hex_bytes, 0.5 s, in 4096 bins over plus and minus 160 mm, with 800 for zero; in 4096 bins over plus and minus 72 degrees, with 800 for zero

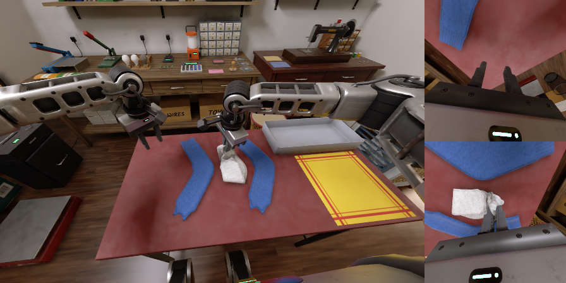R 51 379 332, -4 99 12, -44 -13 89, 6. L -204 356 335, 0 100 0, -69 0 -72, 39. Base. Camera 458, 0 73 69, 100 0 0

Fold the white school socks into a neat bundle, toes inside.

87B5457A76527CD8D6F2D800800800800800800A5F800800800
